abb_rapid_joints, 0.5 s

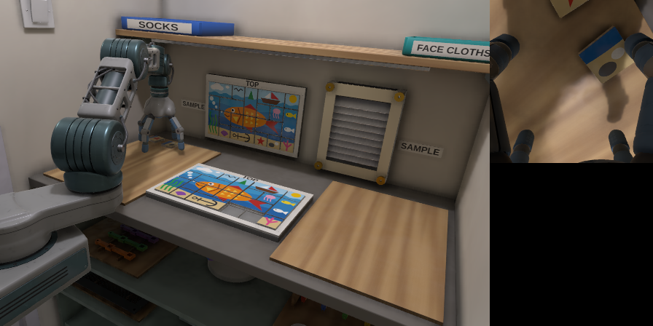R joints 21 -44 48 58 0 74 111, 677 142 43, 0 0 -100, 4 -100 0, 148, tips 0 -83 158, 84 0 158, 0 84 158, -84 0 158. Torso joints 537. Base. Camera -266 -631 455, 84 40 -37, 45 -89 6
MoveAbsJ [20.8,-44.2,48.1,57.6,-0.1,74.5,111.3], vmax, fine, tool0;
g_MoveTo 147.6;
Set_thumb [0.0,-82.8,158.0];
Set_index [84.2,0.0,158.0];
Set_middle [0.0,83.8,157.9];
Set_ring [-83.6,0.0,157.8];
Set_torso [537.3];
Set_base [0.0,0.0,0.0];

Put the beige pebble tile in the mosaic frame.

MoveAbsJ [15.6,-36.8,52.9,50.1,-0.3,77.2,111.6], vmax, fine, tool0;
g_MoveTo 110.1;
Set_thumb [0.0,-62.2,157.9];
Set_index [64.1,0.0,157.9];
Set_middle [0.0,63.5,157.8];
Set_ring [-63.3,0.0,157.7];
